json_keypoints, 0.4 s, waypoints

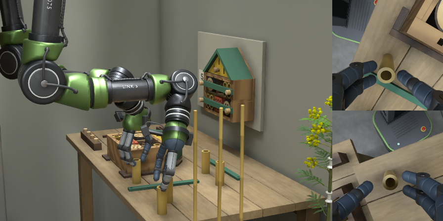R 270 -325 90, -21 13 -97, 43 90 2, 42, tips 0 -30 146, 12 29 147, -12 29 147. L 331 -92 73, -3 -1 -100, 98 20 -3, 29, tips 0 22 146, 12 -24 147, -12 -24 147. Base. Camera -424 -1413 555, 53 82 -22, 84 -55 -1
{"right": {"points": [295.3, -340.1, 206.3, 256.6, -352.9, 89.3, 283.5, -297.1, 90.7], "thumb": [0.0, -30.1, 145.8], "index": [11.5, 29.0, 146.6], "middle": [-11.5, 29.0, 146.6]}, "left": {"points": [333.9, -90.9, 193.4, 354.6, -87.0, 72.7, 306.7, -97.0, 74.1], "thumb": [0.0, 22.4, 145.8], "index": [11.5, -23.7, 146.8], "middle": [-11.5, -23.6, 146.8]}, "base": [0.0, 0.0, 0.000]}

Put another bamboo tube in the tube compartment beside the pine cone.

{"right": {"points": [295.2, -340.1, 206.4, 256.4, -352.8, 89.4, 283.4, -296.9, 90.8], "thumb": [0.0, -30.2, 145.8], "index": [11.5, 29.1, 146.5], "middle": [-11.5, 29.1, 146.5]}, "left": {"points": [333.8, -90.6, 191.7, 342.0, -89.5, 71.5, 319.2, -94.2, 72.1], "thumb": [0.0, 12.7, 145.8], "index": [11.5, -14.5, 147.0], "middle": [-11.5, -14.3, 146.9]}, "base": [0.0, -0.2, 0.000]}
